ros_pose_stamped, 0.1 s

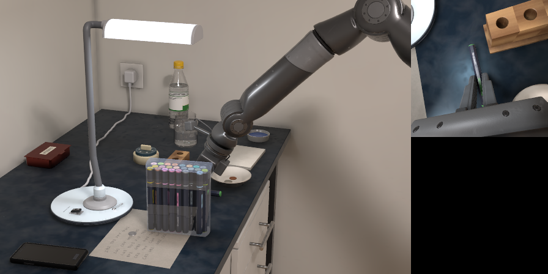R 487 -612 15, 35 -35 -87, -71 -71 0, 12. Camera 1180 729 710, -45 -82 -35, -88 47 1
pose: {position: {x: 0.4865, y: -0.6121, z: 0.0154}, orientation: {x: 0.894, y: -0.369, z: 0.235, w: 0.097}}
gripper: {position: 0.0121}

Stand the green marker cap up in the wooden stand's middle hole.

pose: {position: {x: 0.4865, y: -0.6122, z: 0.0241}, orientation: {x: 0.891, y: -0.374, z: 0.238, w: 0.093}}
gripper: {position: 0.0000}
